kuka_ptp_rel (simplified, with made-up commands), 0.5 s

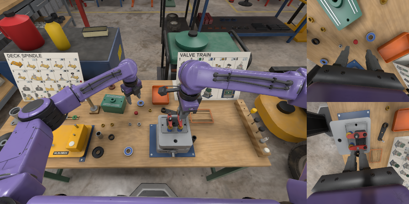R joints 107 43 78 119 -47 -102 -171, 414 -112 247, 0 -1 -100, 99 11 0, 13. L joints 74 26 100 75 -70 -108 -55, 579 115 131, 0 0 -100, 67 -74 0, 50. Torso joints 808. Base. Camera 124 1 715, 60 1 -80, 1 -100 0

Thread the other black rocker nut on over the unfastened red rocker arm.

R: PTP_REL {A1 -0.39, A2 -0.18, A3 -0.32, A4 -0.03, A5 -0.77, A6 0.57, A7 -0.12}
R: GRIP(0.0)
L: PTP_REL {A1 -0.01, A2 0.01, A3 0.01, A4 -0.04, A5 -0.01, A6 0.02, A7 -0.05}
